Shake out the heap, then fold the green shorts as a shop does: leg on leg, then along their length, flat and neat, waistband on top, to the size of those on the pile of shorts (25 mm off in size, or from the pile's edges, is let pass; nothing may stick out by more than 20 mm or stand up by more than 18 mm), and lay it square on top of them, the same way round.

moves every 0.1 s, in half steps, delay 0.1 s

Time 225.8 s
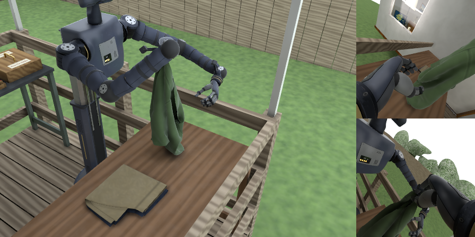C536 R486658586495586550492449586000t515542624i521550626m505548626r488547622l472549609e433676540 L532732615417537459456500590049t515485624i521421625m504421625r487421622l472418609e505701709

hold
hold
hold
hold
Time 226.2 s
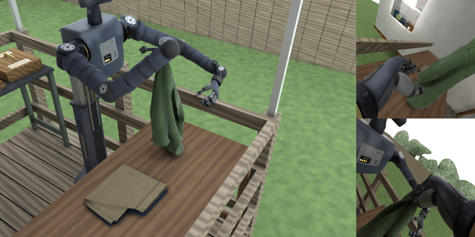C536 R486658586495586550492449586000t515542624i521550626m505548626r488547622l472549609e433676540 L532732615417537459456500590049t515485624i521421625m504421625r487421622l472418609e505701709

hold
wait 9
R500492500e497492496 L500492500e502490501
R500480500e497480496 L500480500e502478501
R498462499e500468500 L497464501e499468502
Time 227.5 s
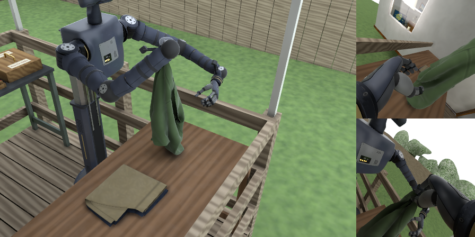C536 R486657586495586550492449586000t515542624i521550626m505548626r488547622l472549609e432674539 L532731615417537459456500590049t515485624i521421625m504421625r487421622l472418609e505699709

R497450501e502458501 L497452501e498460504
R497448501e502454501 L499448502e501458503
R497456501e500462500 L499458502e499462502
R500460500e500464500 L500462500e498464499
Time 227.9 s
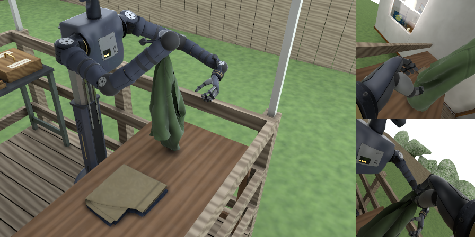C536 R486647586495586550492449586000t515542624i521550626m505548626r488547622l472549609e433665539 L532721615417537459456500590049t515485624i521421625m504421625r487421622l472418609e505690709

R500458500e500462500 L500460500e498464499
R500458500e500462500 L500458500e500462500
R497462501e500466500 L497462501e500464500
R497460501e500464500 L497462501e498464499
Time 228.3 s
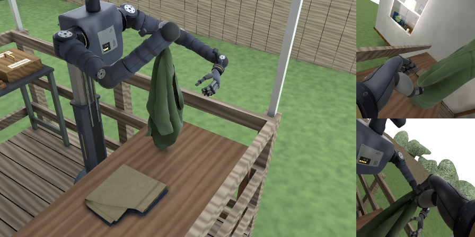C536 R486639586495586550492449586000t515542624i521550626m505548626r488547622l472549609e433656539 L532713615417537459456500590049t515485624i521421625m504421625r487421622l472418609e505682709

R500458500e500462500 L500460500e498462499
R500464500e498466499 L500466500e499464497
R500480500e496480498 L500480500e497476496
R498492499 Le497490496
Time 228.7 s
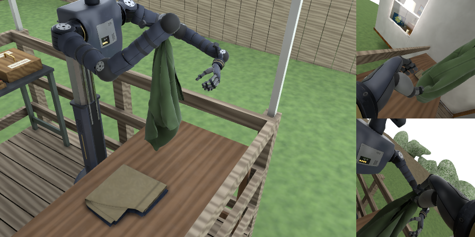C536 R486631586495586550492449586000t515542624i521550626m505548626r488547622l472549609e432649539 L532706615417537459456500590049t515485624i521421625m504421625r487421622l472418609e505674709

hold
hold
hold
hold
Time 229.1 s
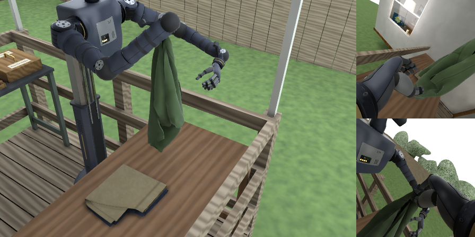C536 R486632585495586550493449586000t515542624i521550626m505548626r488547622l472549609e432649539 L532706615417537459456500590049t515485624i521421625m504421625r487421622l472418609e505674709

hold
hold
hold
R500496500
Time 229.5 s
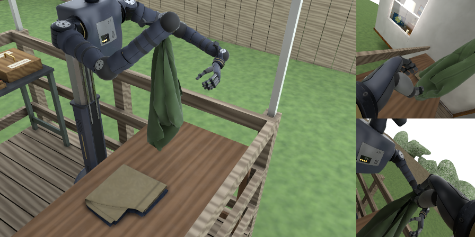C536 R486631586495586550492449586000t515542624i521550626m505548626r488547622l472549609e432649539 L532706615417537459456500590049t515485624i521421625m504421625r487421622l472418609e505674709

hold
hold
hold
hold
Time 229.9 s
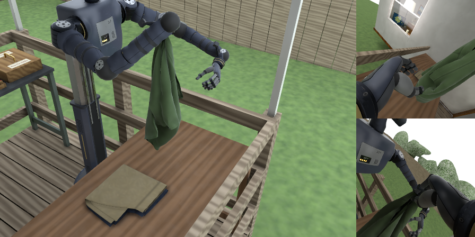C536 R486631586495586550492449586000t515542624i521550626m505548626r488547622l472549609e432649539 L532706615417537459456500590049t515485624i521421625m504421625r487421622l472418609e505674709

hold
hold
hold
hold
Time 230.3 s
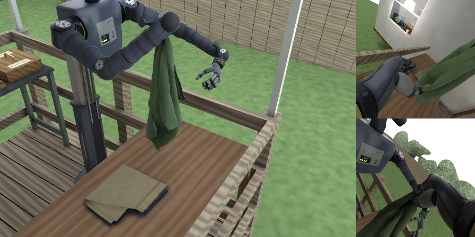C536 R486631586495586550492449586000t515542624i521550626m505548626r488547622l472549609e432649539 L532705615417537459456500590049t515485624i521421625m504421625r487421622l472418609e505674709

hold
hold
hold
hold
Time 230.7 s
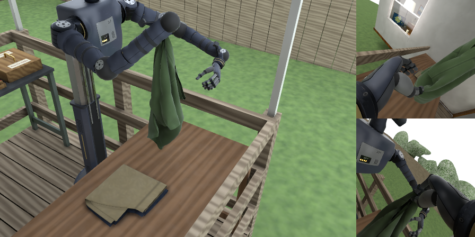C536 R486631586495586550492449586000t515542624i521550626m505548626r488547622l472549609e432649539 L532705615417537459456500590049t515485624i521421625m504421625r487421622l472418609e505674709

hold
hold
hold
hold
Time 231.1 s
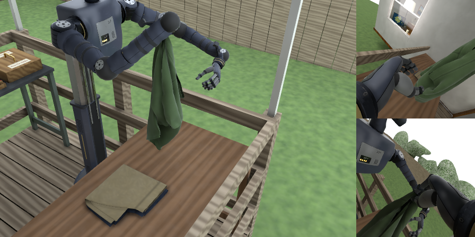C536 R486631586495586550492449586000t515542624i521550626m505548626r488547622l472549609e432649539 L532705615417537459456500590049t515485624i521421625m504421625r487421622l472418609e505674709

hold
hold
hold
hold
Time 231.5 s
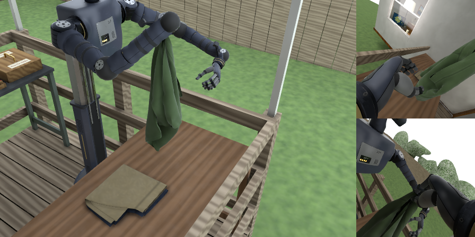C536 R486631586495586550492449586000t515542624i521550626m505548626r488547622l472549609e432649539 L532705615417537459456500590049t515485624i521421625m504421625r487421622l472418609e505674709

hold
hold
hold
hold
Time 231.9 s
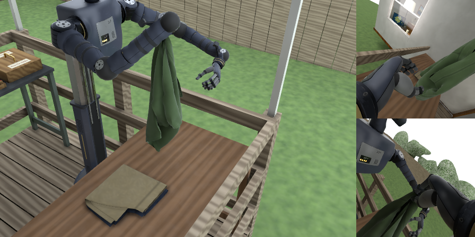C536 R486631586495586550492449586000t515542624i521550626m505548626r488547622l472549609e432649539 L532705615417537459456500590049t515485624i521421625m504421625r487421622l472418609e505674709

hold
hold
hold
hold
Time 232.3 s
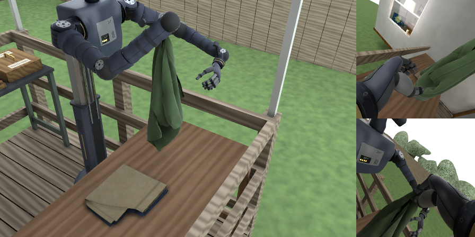C536 R486631586495586550492449586000t515542624i521550626m505548626r488547622l472549609e432649539 L532705615417537459456500590049t515485624i521421625m504421625r487421622l472418609e505674709

hold
hold
hold
hold
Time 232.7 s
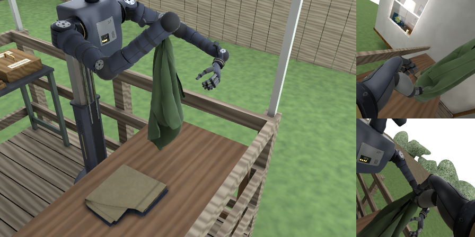C536 R486631586495586550492449586000t515542624i521550626m505548626r488547622l472549609e432649539 L532705615417537459456500590049t515485624i521421625m504421625r487421622l472418609e505674709

hold
hold
hold
hold
